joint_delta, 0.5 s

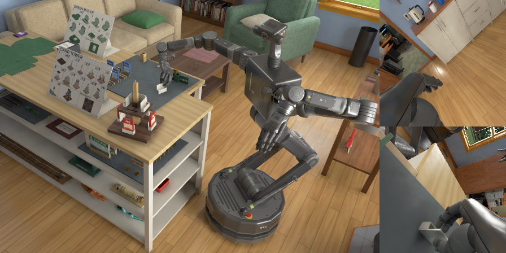R joints 95 73 -104 61 142 -85 -144, 458 -490 60, 41 19 -89, -41 91 0, 16, tips 15 32 124, 24 63 125, 7 63 125, -10 40 66, -21 39 60. L joints 61 124 -25 135 98 -78 56, 276 428 293, 0 0 -100, -86 -50 0, 96, tips 15 12 123, 21 -106 124, 4 -106 125, -13 -107 122, -28 -104 102. Torso joints 233. Base. Camera 988 1350 1183, -30 -74 -60, -94 32 7

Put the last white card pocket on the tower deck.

R500501501500499500500489t500505500i500494500m500492500r500500501l500500500 B500500500
